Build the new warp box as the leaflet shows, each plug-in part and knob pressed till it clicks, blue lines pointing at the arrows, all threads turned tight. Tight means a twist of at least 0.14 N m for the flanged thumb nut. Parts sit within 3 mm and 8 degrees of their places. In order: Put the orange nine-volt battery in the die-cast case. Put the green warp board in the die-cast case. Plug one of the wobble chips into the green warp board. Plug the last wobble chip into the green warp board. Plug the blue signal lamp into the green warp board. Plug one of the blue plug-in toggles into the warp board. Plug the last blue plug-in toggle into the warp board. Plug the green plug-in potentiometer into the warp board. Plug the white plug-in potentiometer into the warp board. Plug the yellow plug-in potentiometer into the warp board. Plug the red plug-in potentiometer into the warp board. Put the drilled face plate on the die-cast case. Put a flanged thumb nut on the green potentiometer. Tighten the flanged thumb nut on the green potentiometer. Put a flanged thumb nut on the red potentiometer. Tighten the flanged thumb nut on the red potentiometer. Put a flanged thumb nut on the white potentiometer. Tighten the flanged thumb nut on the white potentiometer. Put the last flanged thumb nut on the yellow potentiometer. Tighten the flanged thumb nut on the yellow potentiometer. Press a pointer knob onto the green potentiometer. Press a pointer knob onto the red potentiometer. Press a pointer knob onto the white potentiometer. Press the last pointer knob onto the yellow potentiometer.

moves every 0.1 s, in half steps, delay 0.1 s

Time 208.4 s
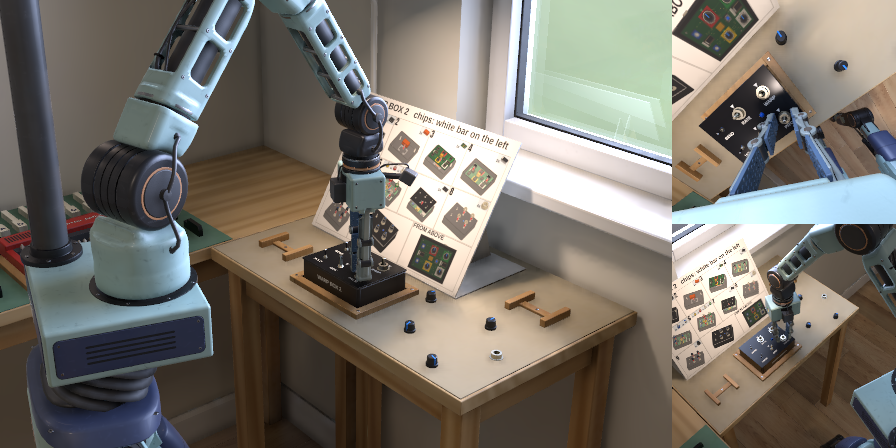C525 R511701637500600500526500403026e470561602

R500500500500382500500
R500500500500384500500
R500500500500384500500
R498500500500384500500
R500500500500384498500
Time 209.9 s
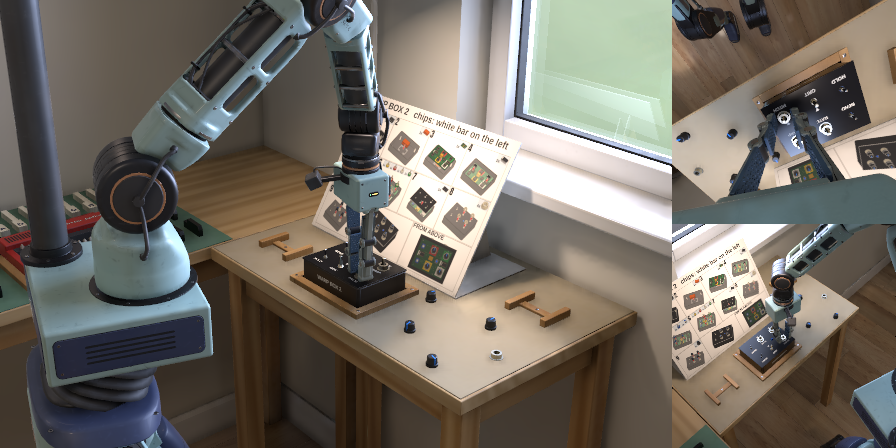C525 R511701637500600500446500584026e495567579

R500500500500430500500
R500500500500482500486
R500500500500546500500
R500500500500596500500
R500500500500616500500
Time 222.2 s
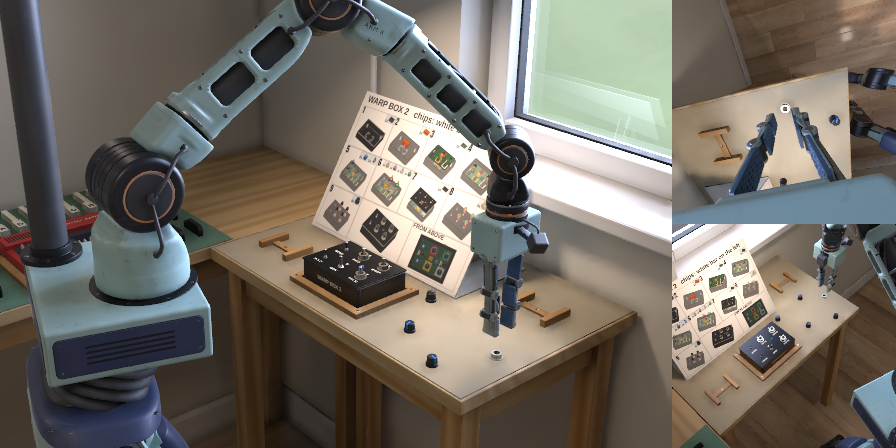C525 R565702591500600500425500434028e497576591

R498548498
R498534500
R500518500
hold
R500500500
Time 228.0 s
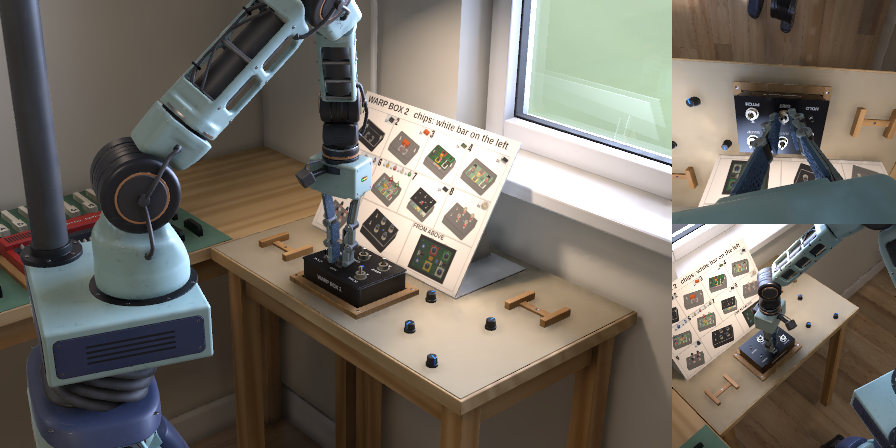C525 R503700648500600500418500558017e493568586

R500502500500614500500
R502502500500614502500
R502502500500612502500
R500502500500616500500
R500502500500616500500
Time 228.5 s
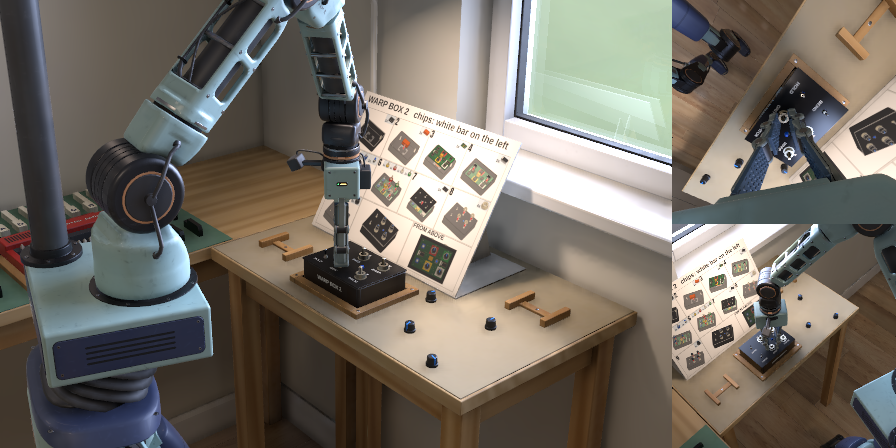C525 R503700648500600500507500600017e484564592

R500502500500614500500
R502500502500614500500
R502500502500614500500
R502500502500616500500
R502500502500616502500e465498528
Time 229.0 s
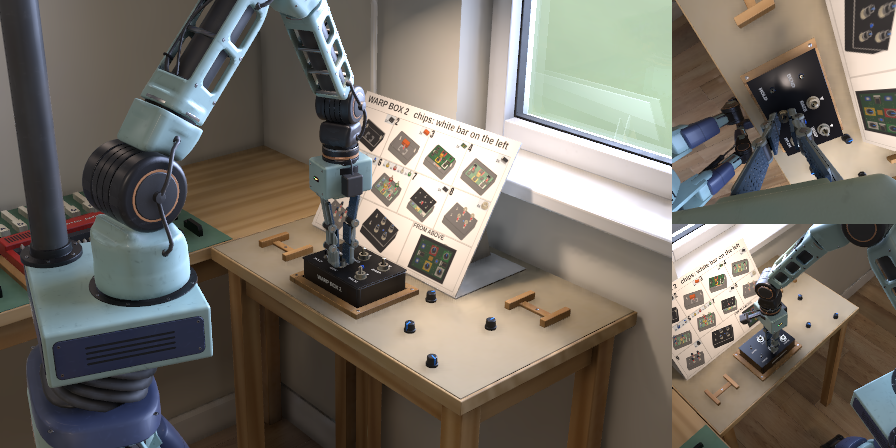C525 R503700648500600500587500550017e475562598

R502500502500614502500
R502500502500614500500
R502500502500614500500
R502500502500614500500
R502500502500612500500
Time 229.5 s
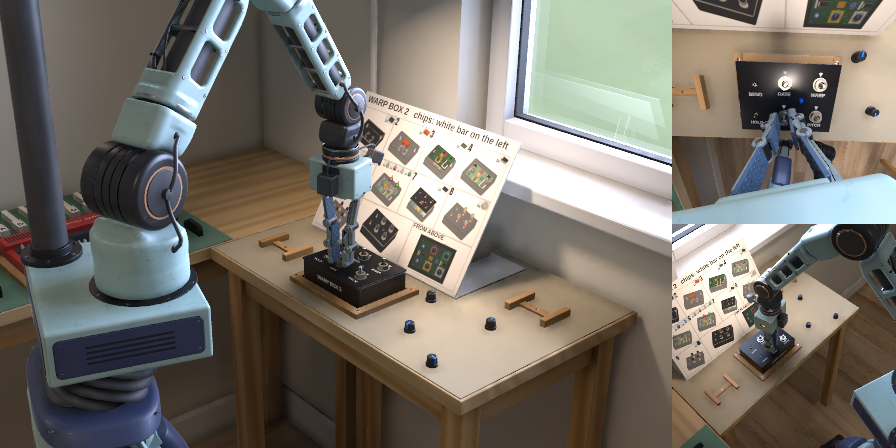C525 R502700648500600500577500436017e466562605

R502500502500616500500
R502500500500614500500
R504500500502614500500
R504500500500614500500
R504500500500616500500
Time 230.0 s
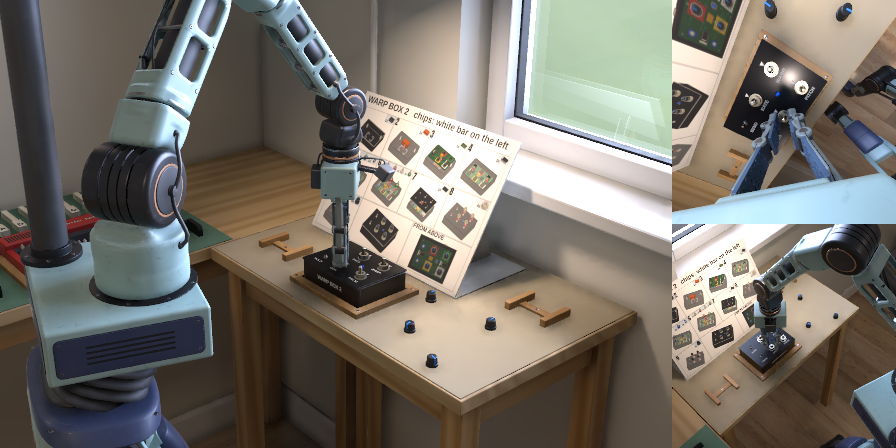C525 R502700648500600500481500402017e458563612

R502500500500614498500
R502500500500614500500
R502500500500614500500e461518531
R502500500500616500500
R502500500498614500500
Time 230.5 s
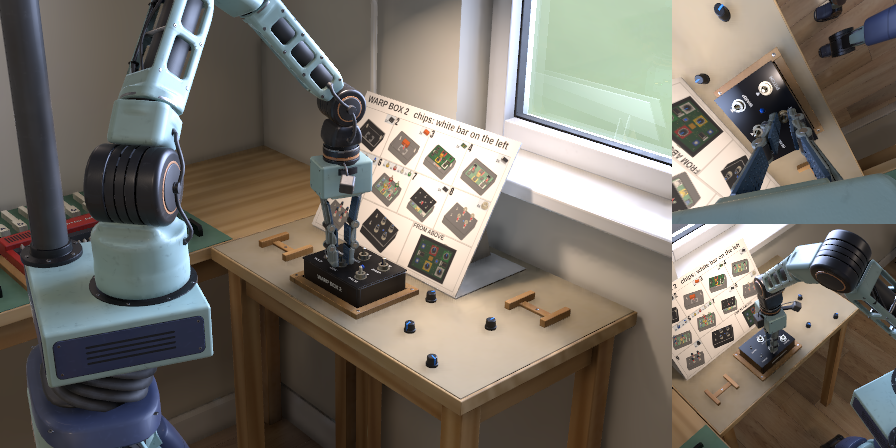C525 R502700648499600500408500461017e449567618

R502500500498614500500
R502500500500614500500
R502502500500608500500
R502500500500564500500
R502500500500522500500
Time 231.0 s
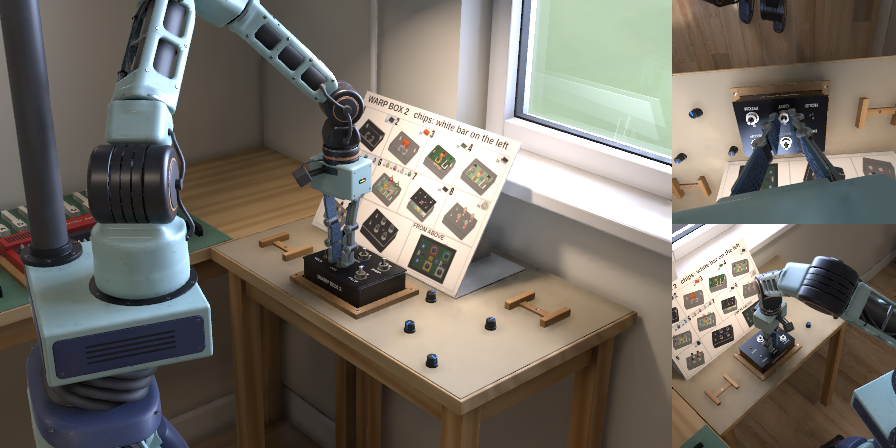C525 R503700648500600500429500571017e440572625

hold
hold
R502500500500474498510
R502500500500444498509
R502500500500414500500
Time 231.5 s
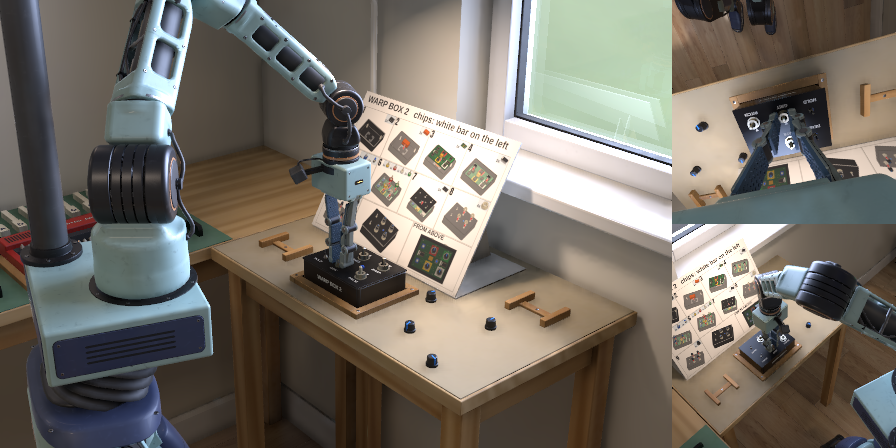C525 R503700648500600500431500573017e439573626

R498502498500394500500e528482479
R500500498500384500500
R498500500498382500500
R500500500500382498500
R500500500500382498500
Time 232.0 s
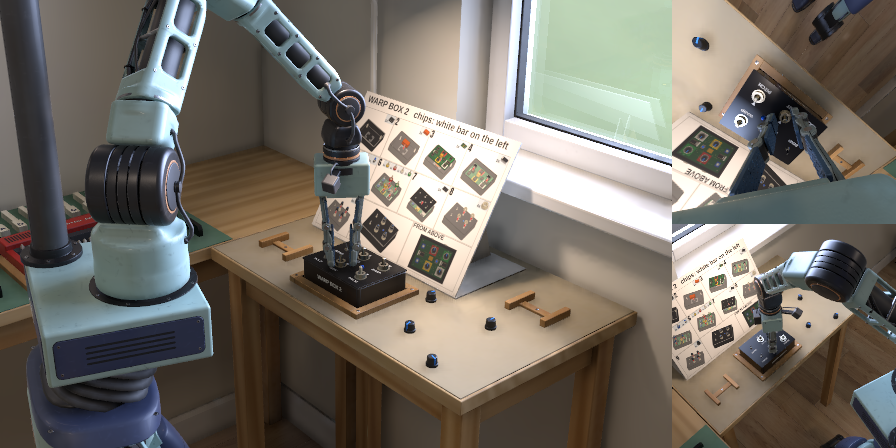C525 R503700648500600500401500484026e447568620

R500498500500384500500
R500500500500384500500
R500500500500380500500
R500500500500382500500
R500498500500384500500
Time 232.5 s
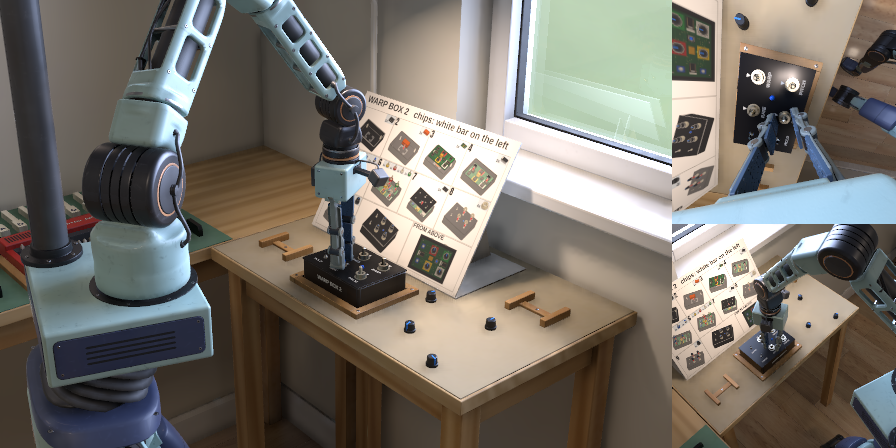C525 R503700648501600500462500408026e457563612

R500500500500384498500
R500500500500382498500
R500500500498382500500
R500500500498384500500
R500500500500382500500
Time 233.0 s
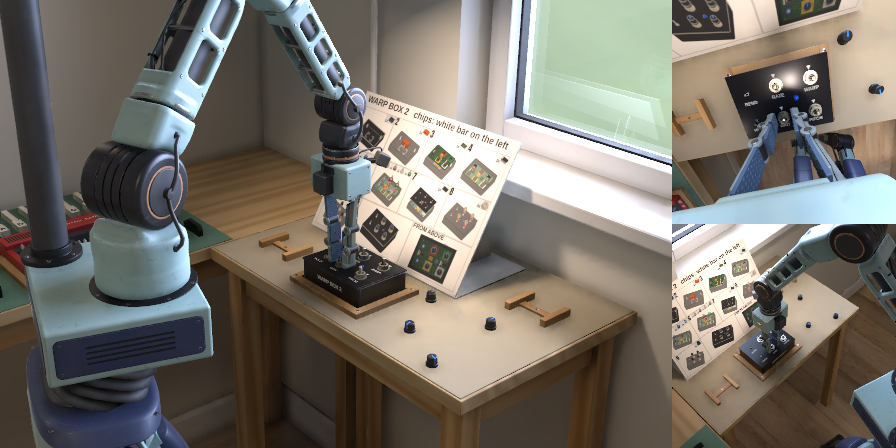C525 R503700648500600500574500433026e466562606

R500500498500382500500e528498479
R500500498500382500500
R498500500500384500500
R500500500500384498500
R500500500500380498500
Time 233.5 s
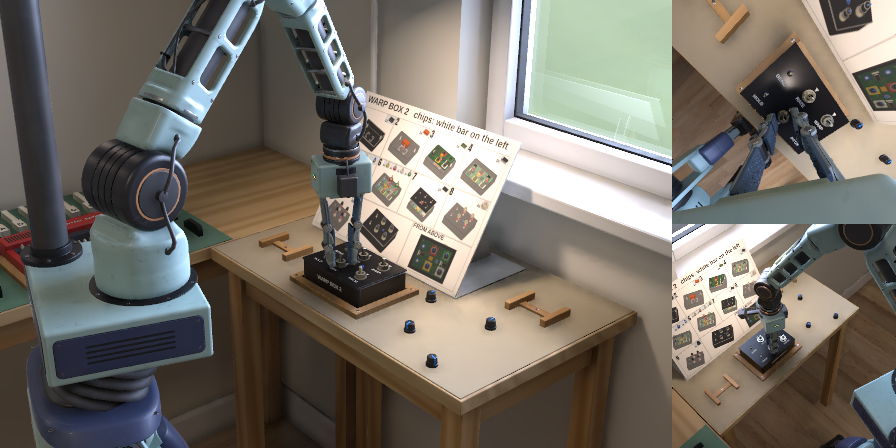C525 R503700648500600500593500537026e475562599

R500500500500380500500
R500500500500382500500
R500500500500384500500
R498500500500382500500
R500500500500382500500
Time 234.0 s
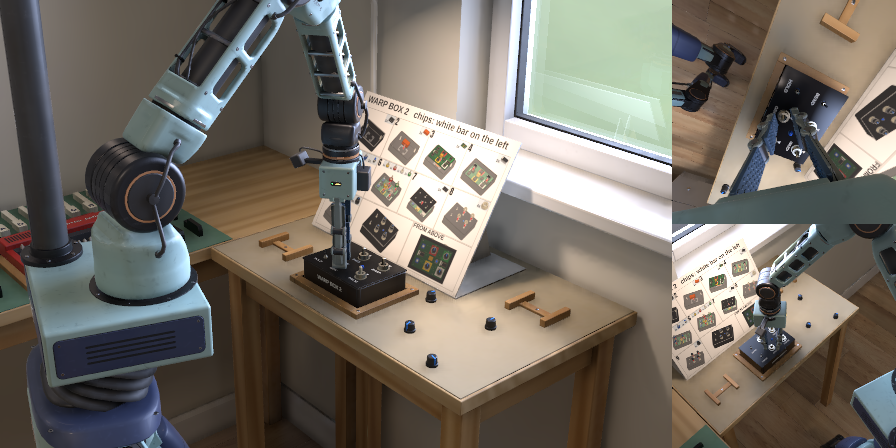C525 R503700648500600500506500600026e484564592

R500502498500382498500e530514478
R500500500500390500500
R500500500500432500500
R502500500500486500486
R498502500500546500500
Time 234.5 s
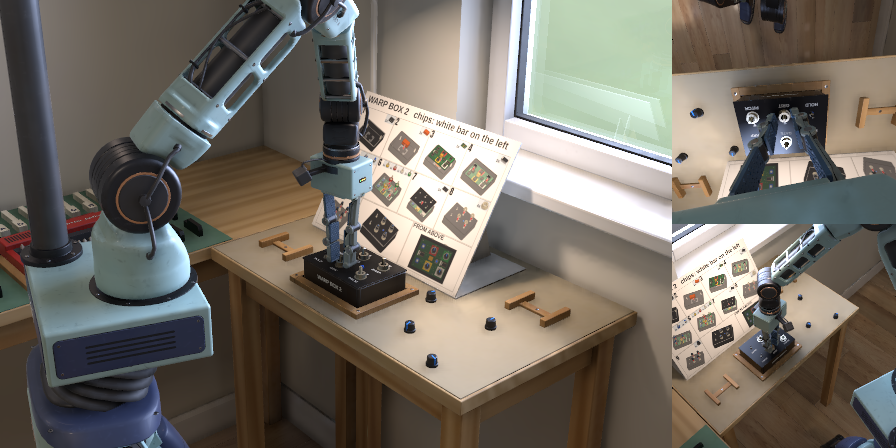C525 R503700648500600500422500562026e492568586

R498500500500594500500
R500500500500616500500
R500500500500620500500
R500500500500620500500
R500500500500618500500
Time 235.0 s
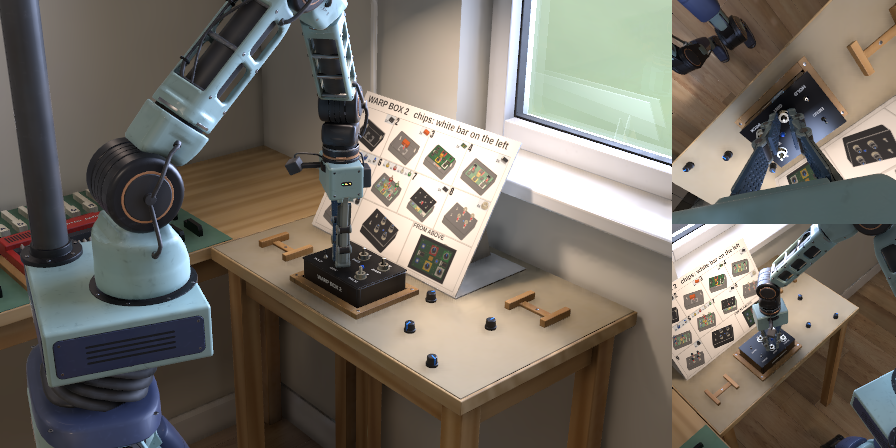C525 R503700648500600500490500599017e485565591

R500500500500618500500
R502500500500618500500e463490527
R502500500500618500500
R502500500500620500500
R502500502500616500500
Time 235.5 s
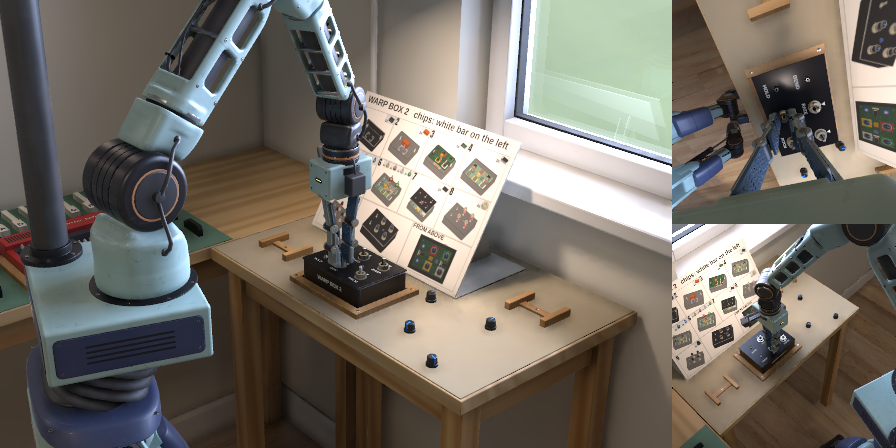C525 R503700648500600500586500551017e476562598

R502500502500618500500
R502500502500618500500
R502500502502616500500
R502500502502618500500
R502500502500616500500
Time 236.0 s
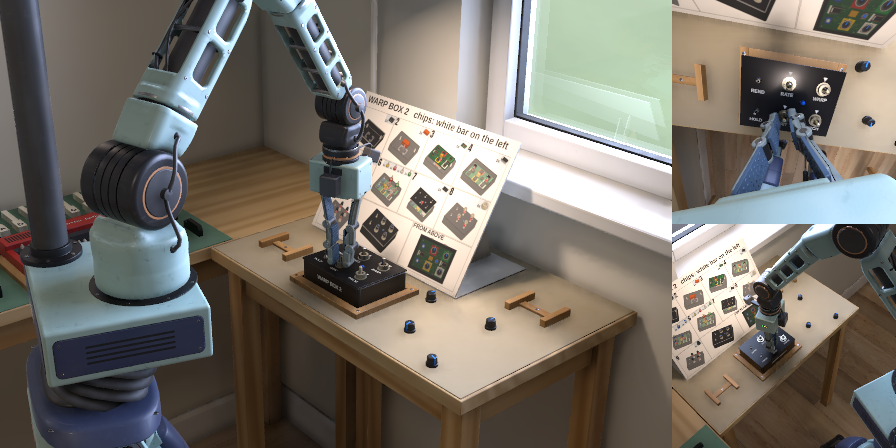C525 R502700648500600500584500445017e468562605

R502500502500618500500e461506529
R502500500500618500500
R502500500500616500500
R502500500500616500500
R502502500500618500500
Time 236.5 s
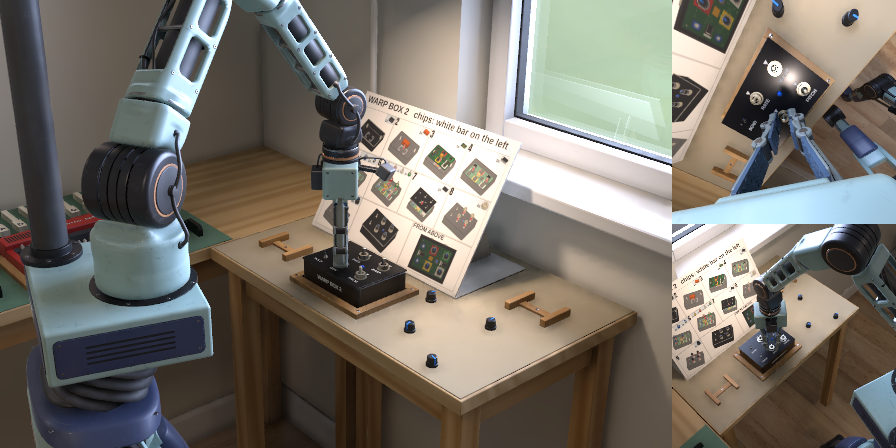C525 R502700648500600500487500401017e458563612

R502502500500618500500
R502502500500618500500
R502502500500618500500
R502502500500618500500e459520531
R502502500500618500500
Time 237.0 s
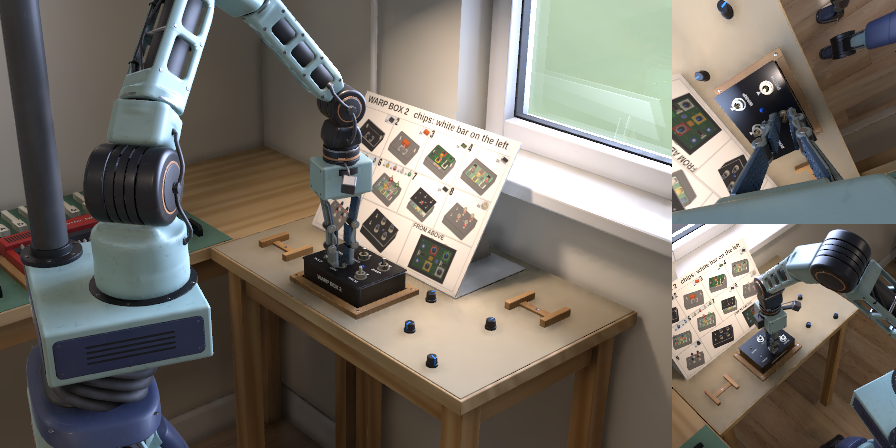C525 R502700648500600500405500468017e449566618

R502502500498616500500
R502502500498610500500
R502502500500568500500
hold
R502502500500502500500
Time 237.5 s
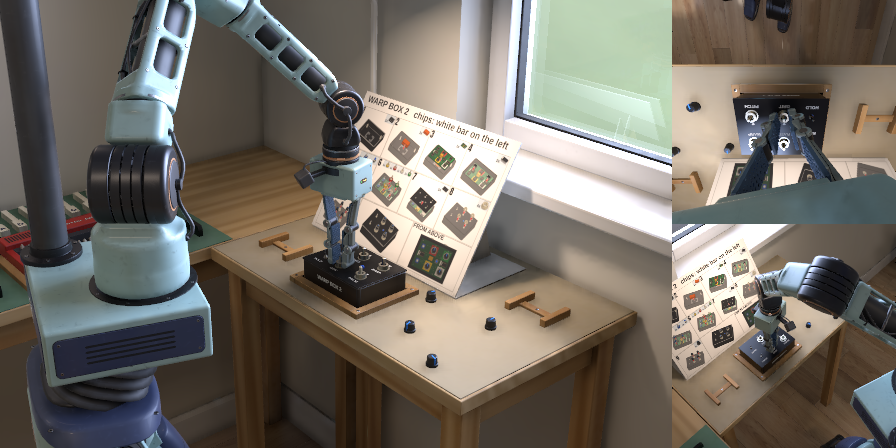C525 R502700648500600500420500560017e441572625

hold
R500500500500500500500
hold
hold
hold
R500500500500500500500
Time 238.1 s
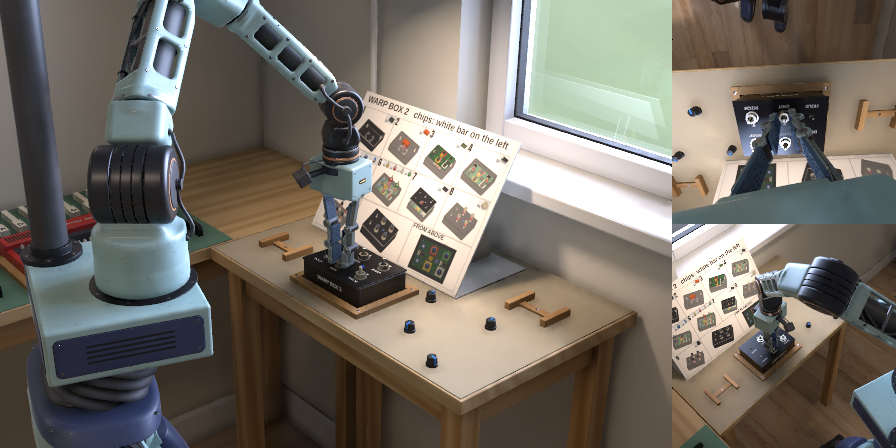C525 R502700648500600500421500562017e440572625

hold
hold
hold
R500500500500494500510
R502500500500472500509
R500502500498446500500
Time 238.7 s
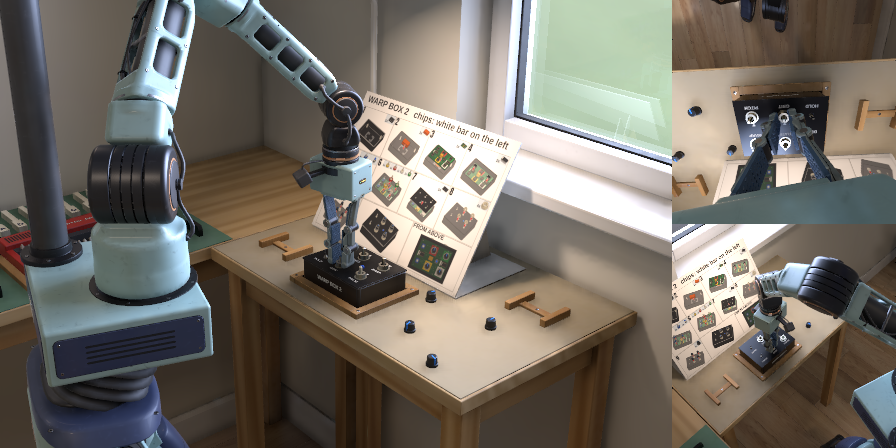C525 R503700648500600500421500561020e440572625

R500502498498418498500
R500502500500394498500
R500500498500384500500
R500498498500382500500
R500498500500382500500
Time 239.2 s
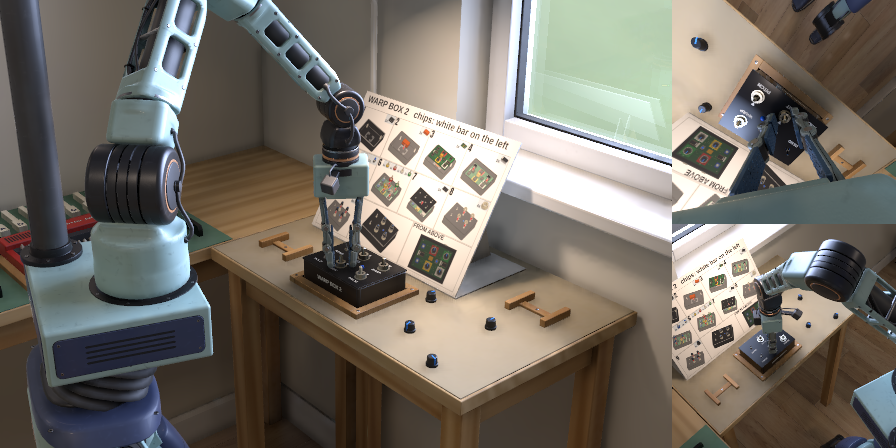C525 R503700648501600500401500484026e448568620

R500500502500384500500
R500500500500382500500
R500500500500382500500
R500500500500384500500
R500500500500384498500
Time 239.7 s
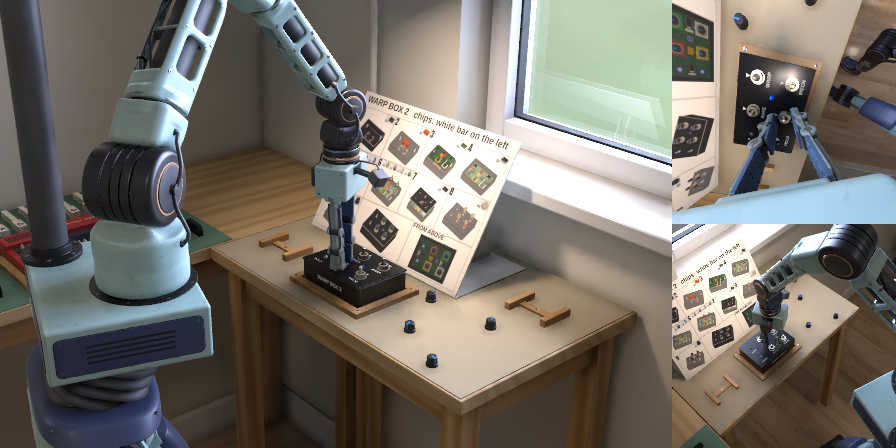C525 R503700648500600500471500404026e458563612

R500498500500382498500e526494479
R498500500500382500500
R500500500500384500500
R502500500500382500500
R500500500500384500500
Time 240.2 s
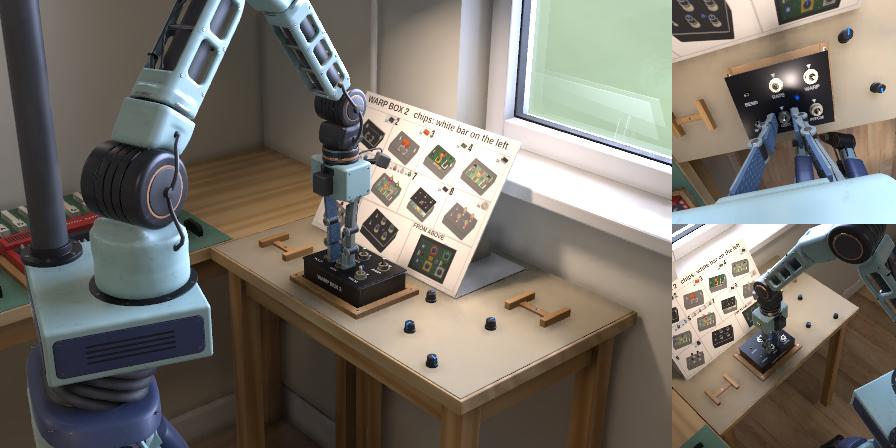C525 R503700648500600500574500432026e466562606

R500500500500382498500
R500500500500384498500
R500500500500384500500
R500500500500384500500
R500500498500384498500
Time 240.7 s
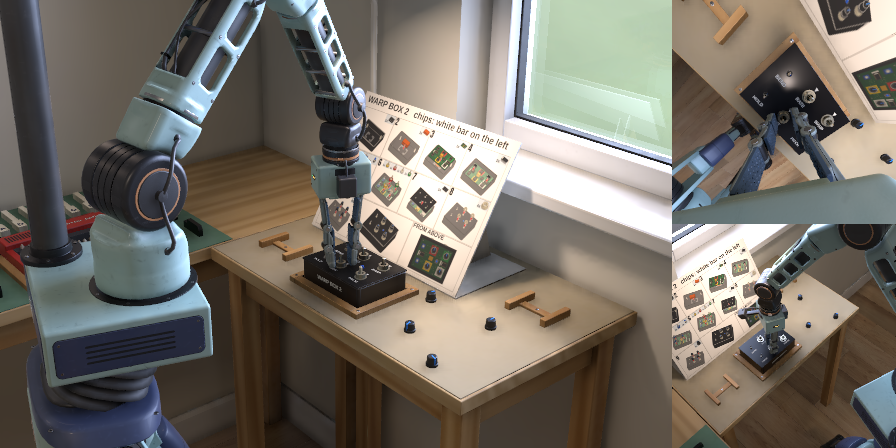C525 R503700648500600500593500536026e475562599

R498500498500382498500e526506481
R498500500498382500500
R500500500498384500500
R502500500500382500500
R500502500500382500500
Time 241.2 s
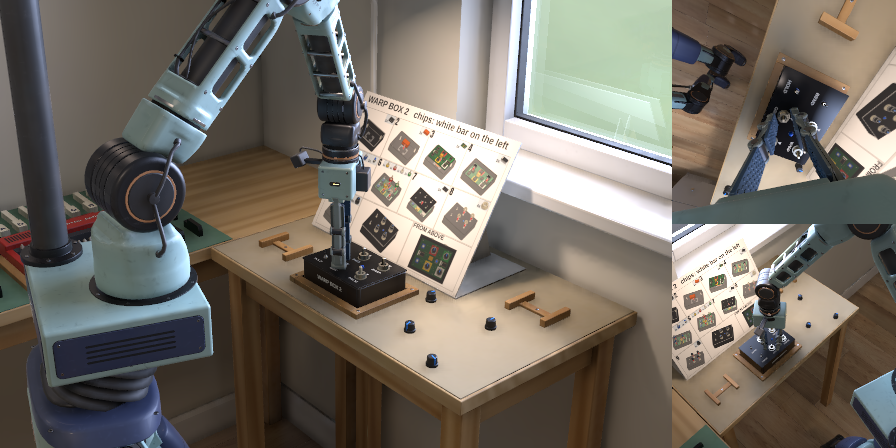C525 R503700648500600499509501600026e484564593

R500500500500382500500
R500500500500384500500
R500500498500392500500
R498502500502432500500
R500500500502484500486
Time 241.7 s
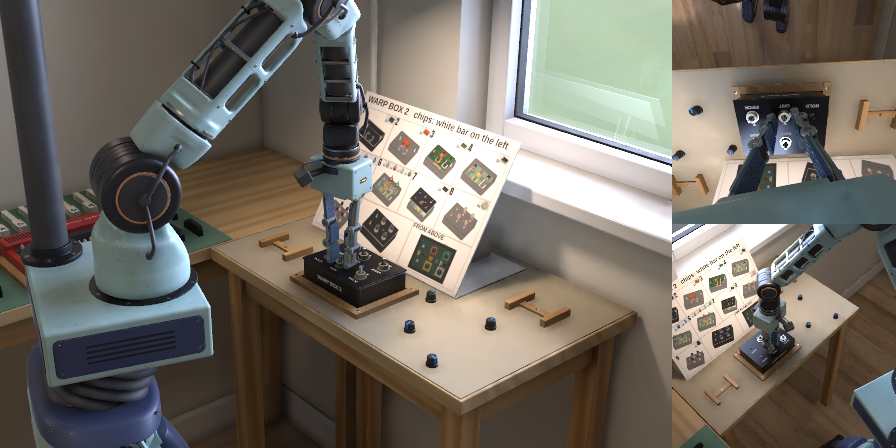C525 R503700648500600499416501554026e493569586

R500500500500546500500
R500500500500596502500
R502500500500616500500
R502500500500616500500
R502500500500616500500e461484531
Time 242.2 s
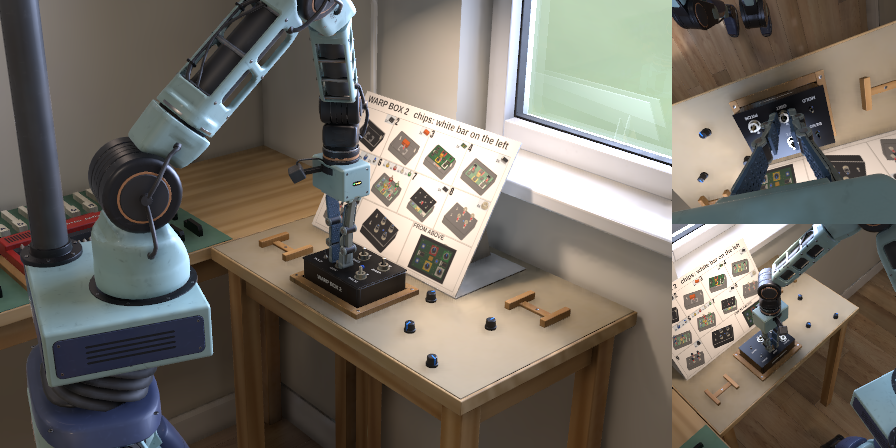C525 R503700648500600500451500587017e489567589

R502500500500618500500
R502500500500618500500
R502500500500618500500
R502500500500618500500
R502500500500618500500
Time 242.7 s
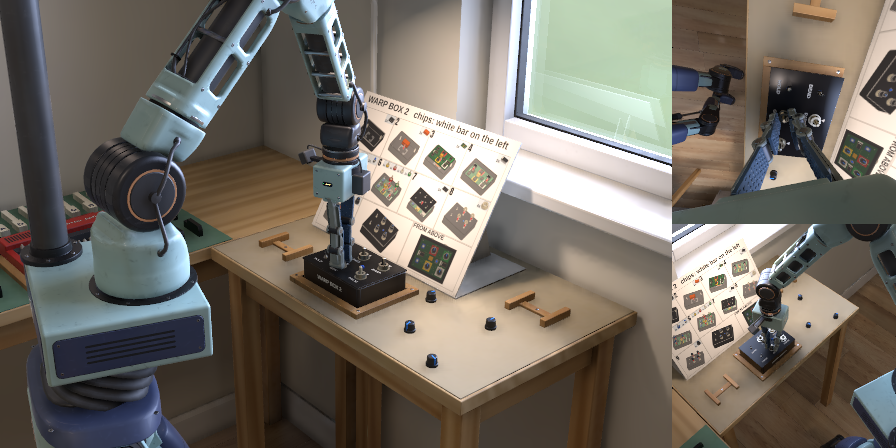C525 R503700648500600500546500589017e480563596

R502500500500616500500
R502500500500618502500
R502500500500620502500
R502500500500618500500
R502500500498618500500
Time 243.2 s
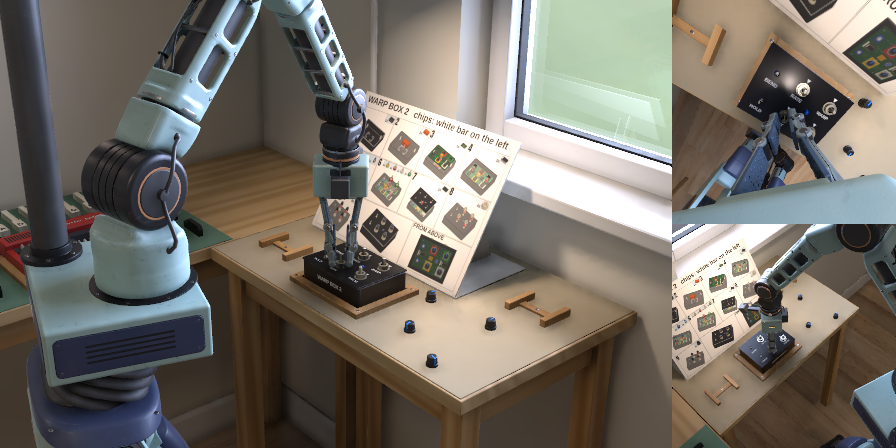C525 R503701648500600500600500497017e472562602

R502500500500618500500
R502500500500616500500e461504529
R502500500500618500500
R502500500500618500500
R502500500500618500500
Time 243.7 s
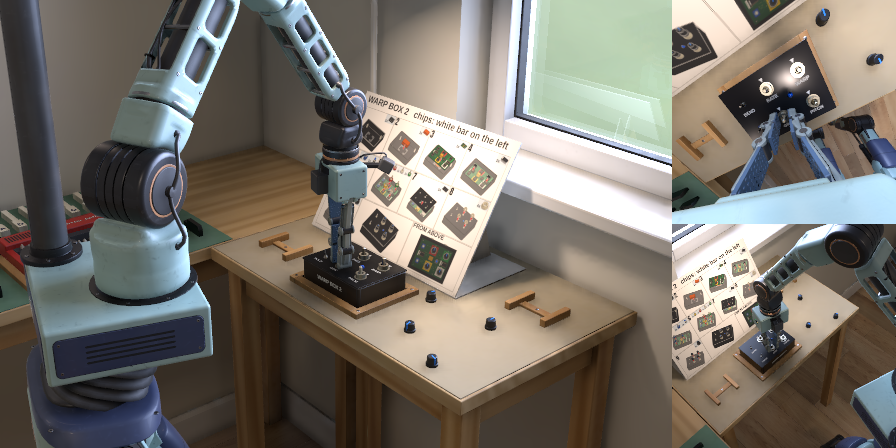C525 R503701648500600500531500405017e462563609

R502500500500616500500
R502500500500618500500
R502500500500618500500
R502502500500618500500
R502502500500616500500
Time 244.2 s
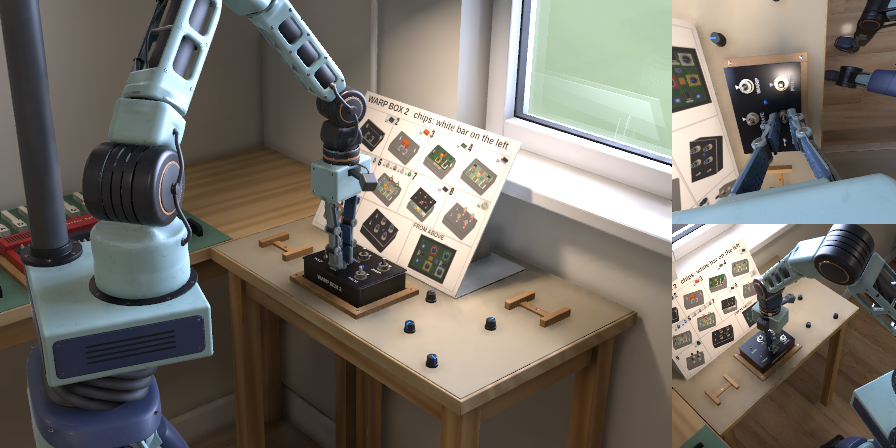C525 R503701648500600500428500431017e453565616

R502502500500616500500
R502502500500618500500e457524531
R502502500500610500500
R502502500498568498500
hold
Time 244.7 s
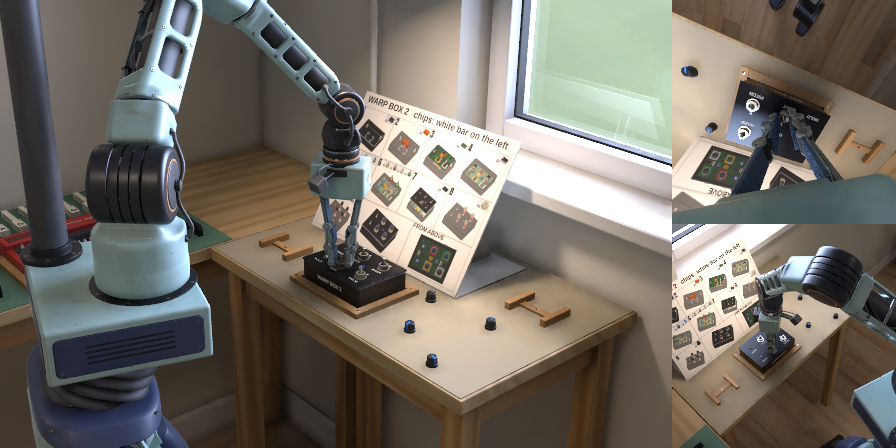C525 R502701648500600501405499532017e443570623

R502502500500504500500
hold
hold
R502502500500506500490
R502502500500510500500
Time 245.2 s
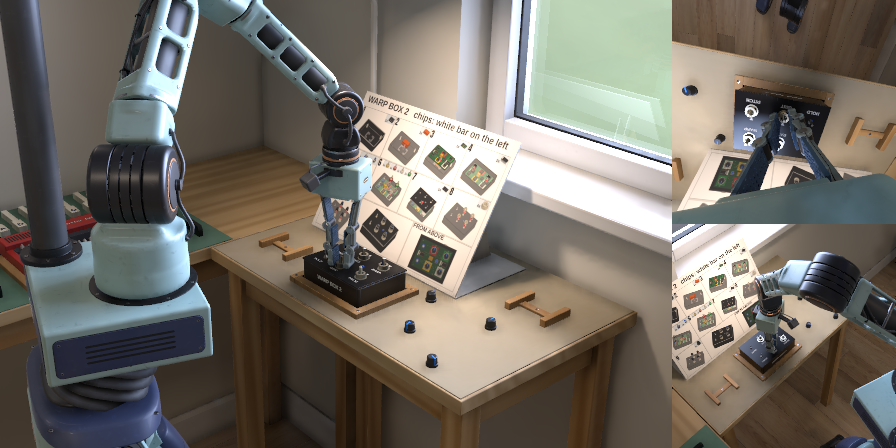C525 R502701648500600500409500542017e442571624

R502502500500512500500
R502502500500510500500
R502502500500506498500
R502502500500506498500
hold
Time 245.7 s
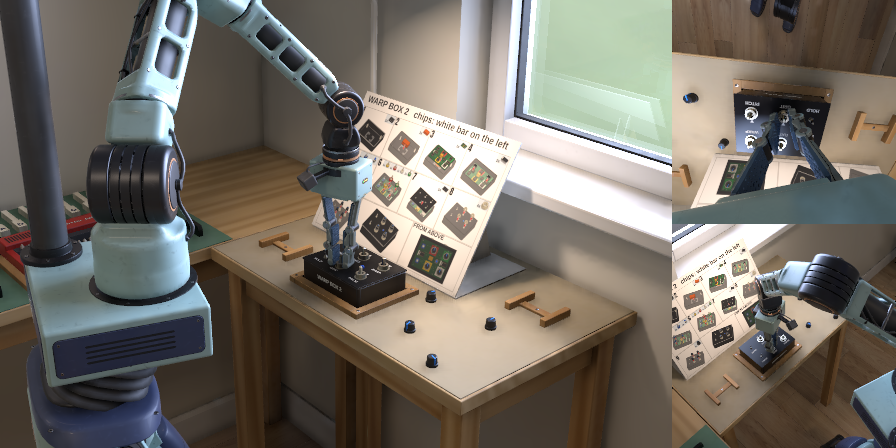C525 R502701648500600500413500549016e442571624

hold
R502502500500500500510
R502502500500500500509
hold
hold
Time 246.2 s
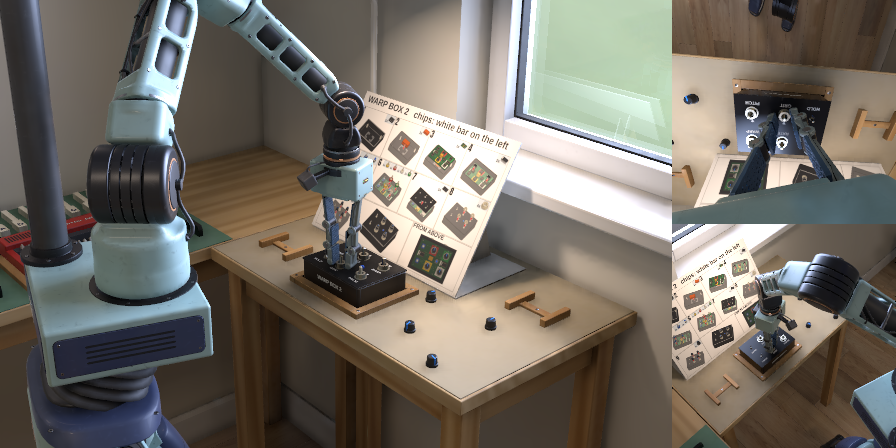C525 R503701648500600501414500551026e442571624

hold
hold
R500482498
R506464497498498500503
R529452492500490500500
R557452489500478500500
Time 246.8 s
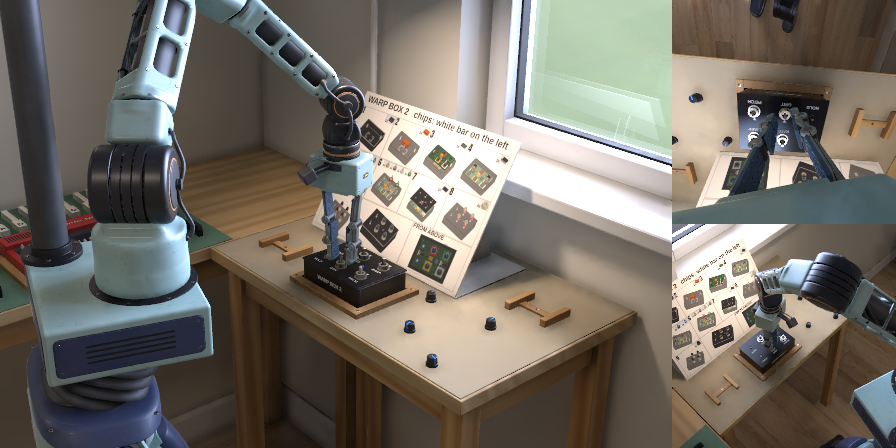C525 R503698648500600500414500551026e441570623

R588468479500454500500
R606488475500430500500
R614500474500412500500
R610504475500404498500
R590520479500408498500
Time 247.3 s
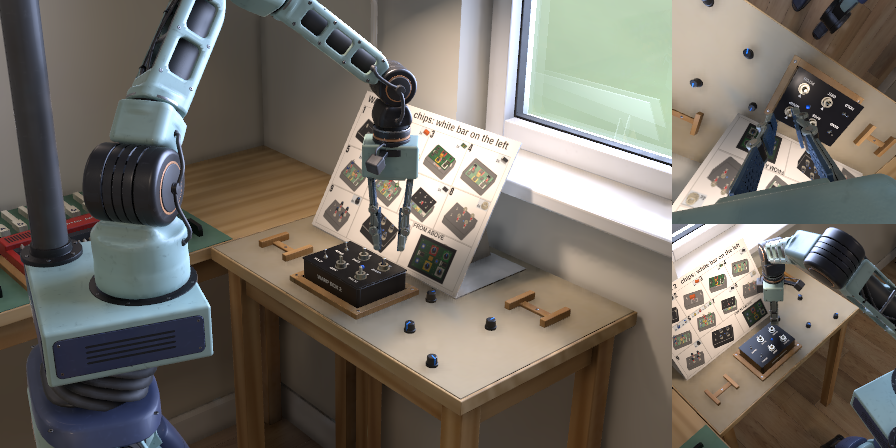C525 R527690642500600500400500501028e459570618

R571536483500412498500
R539544491500434498500
R514538498502460498500
R500520502502482498500
R500506500
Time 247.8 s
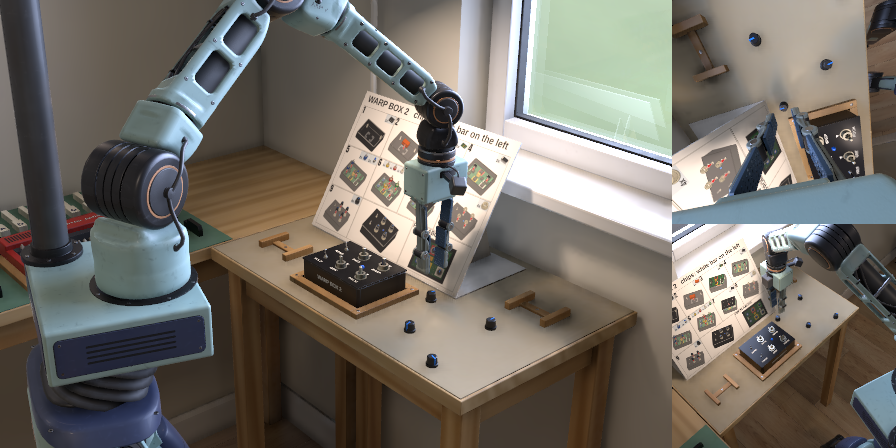C525 R543698639500600499420499440029e476576615

R498500500500500500500
hold
hold
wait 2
R500514500
R502528498500502500500
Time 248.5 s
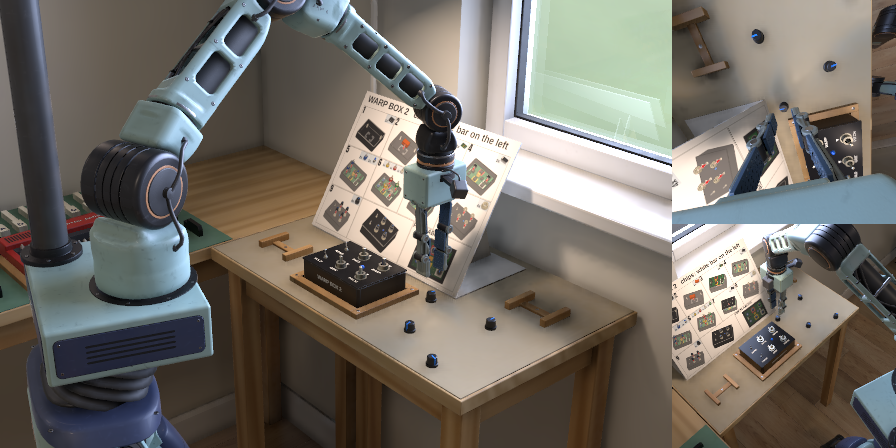C525 R542699639500600500423500436029e476576615

R502544498
R502550500500502500500
R500546500
R500532500
R500516498
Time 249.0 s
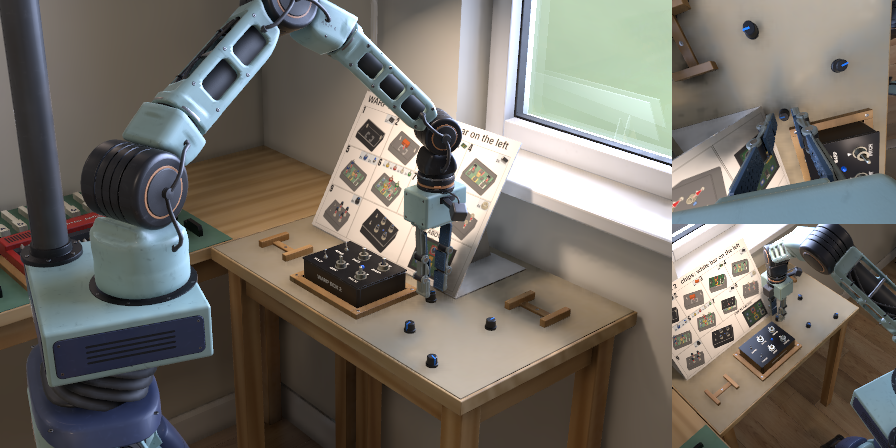C525 R543710638500600500422500437028e480583618

hold
R500500500
R500500500500500500472
hold
hold
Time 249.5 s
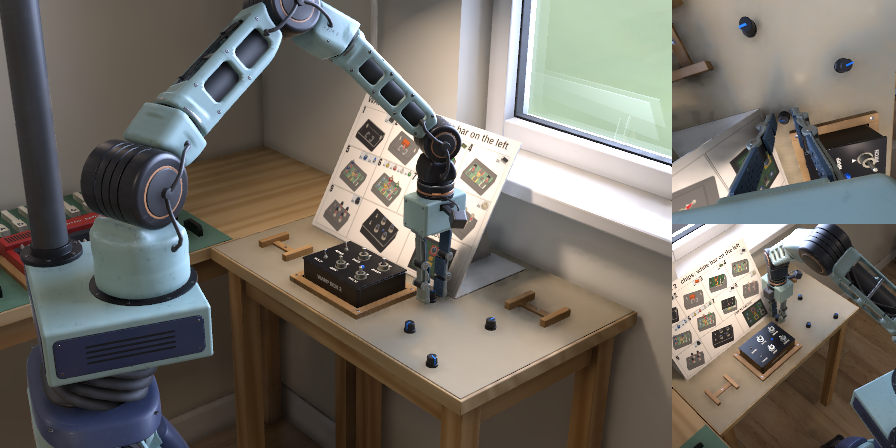C525 R543713638500600500422500437027e480584618

hold
hold
hold
hold
hold
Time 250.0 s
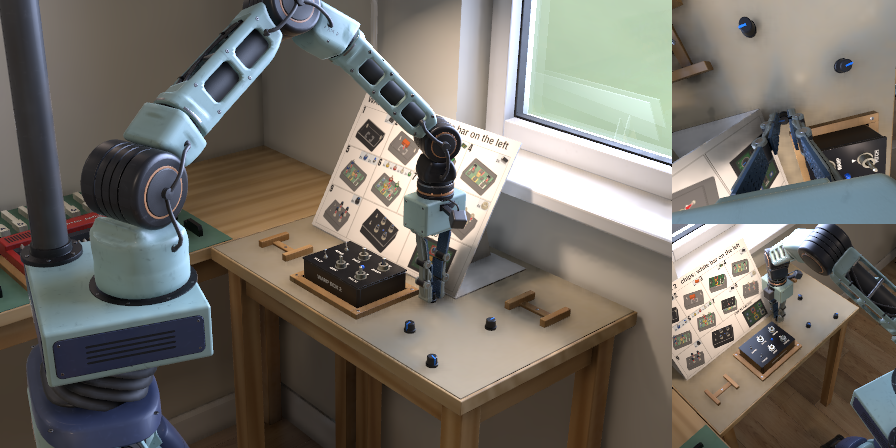C525 R543713638500600500422500437016e480584618

R500482500e488492501
R500458500
R498430500
R494412503
R471414512500498500500
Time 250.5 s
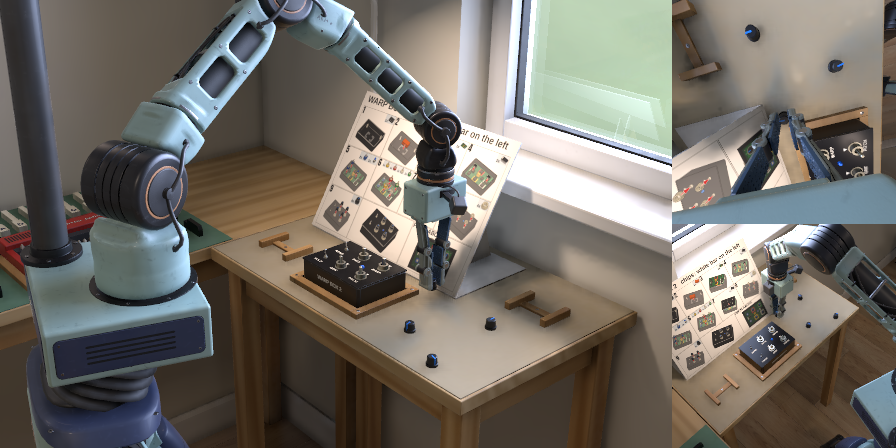C525 R543704638500600500422500437016e477579617

R444430519
R417464528
R411496531
R436520524498498502500
R465528514500498502500
